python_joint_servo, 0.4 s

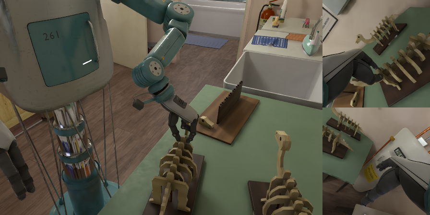R joints 10 42 0 133 36 -94 27, 401 -315 1098, 0 0 -100, 100 0 0, 96, tips 15 -12 123, 21 106 124, 4 106 125. L joints 71 20 -99 92 30 -85 107, 503 97 975, 3 2 -100, -91 -41 -4, 5, tips 15 -33 124, 16 -60 125, 7 -45 62. Torso joints 458. Base. Camera 825 -382 1446, -55 64 -53, 76 65 0
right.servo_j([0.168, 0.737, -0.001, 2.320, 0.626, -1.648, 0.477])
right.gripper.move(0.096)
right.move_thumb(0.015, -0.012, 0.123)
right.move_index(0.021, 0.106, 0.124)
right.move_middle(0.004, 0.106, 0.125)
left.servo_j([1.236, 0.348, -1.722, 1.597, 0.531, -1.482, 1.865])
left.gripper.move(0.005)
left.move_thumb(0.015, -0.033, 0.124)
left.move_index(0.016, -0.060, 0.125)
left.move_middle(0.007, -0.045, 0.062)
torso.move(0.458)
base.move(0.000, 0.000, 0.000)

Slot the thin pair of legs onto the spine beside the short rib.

left.servo_j([1.256, 0.359, -1.708, 1.626, 0.550, -1.503, 1.851])
left.gripper.move(0.007)
left.move_thumb(0.015, -0.030, 0.124)
left.move_index(0.016, -0.062, 0.125)
